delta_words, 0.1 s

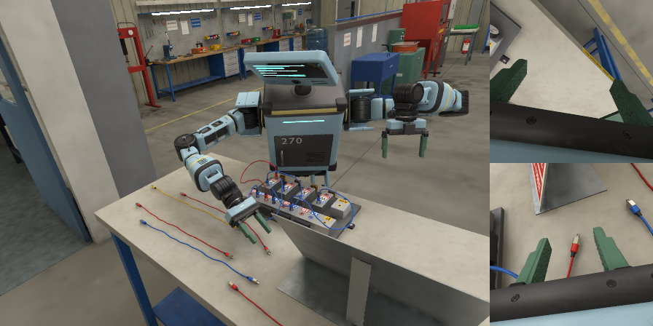R -9 626 718, 57 51 -65, -75 0 -66, 57. L 513 478 910, -2 98 -19, 99 0 -14, 110. Base. Camera 686, -4 45 89, 100 10 0

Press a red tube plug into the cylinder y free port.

R right 1 down 11 tipaway 0 L right 0 B500500500
